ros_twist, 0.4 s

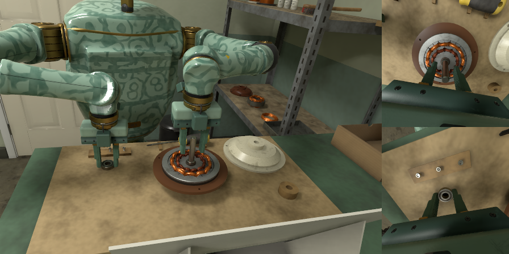R 404 -129 28, 0 0 -100, 24 97 0, 33. L 517 67 109, 0 1 -100, 21 98 0, 40. Base. Camera 997 -196 471, -77 41 -48, 42 90 9

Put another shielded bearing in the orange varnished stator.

right_twist: {linear: {x: 0.001, y: 0.000, z: 0.007}, angular: {x: 0.00, y: -0.01, z: 0.00}}
right_gripper: {position: 0.023}
left_twist: {linear: {x: 0.001, y: 0.000, z: 0.043}, angular: {x: 0.00, y: 0.00, z: 0.00}}
left_gripper: {position: 0.040}
cmd_vel: {linear: {x: 0.000, y: 0.000}, angular: {z: 0.000}}
